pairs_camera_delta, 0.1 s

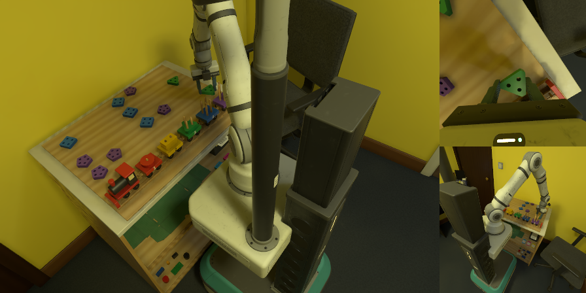R -53 -245 1300, 8 66 74, 97 -23 10, 53. Base. Camera 1620, -9 -66 -74

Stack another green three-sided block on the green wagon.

position x=-14 y=-2 z=-55 rotation rx=-0.9 ry=-6.6 rz=-7.4 grip=-9 | base forward=+0 left=+0 turn_left=+0.0
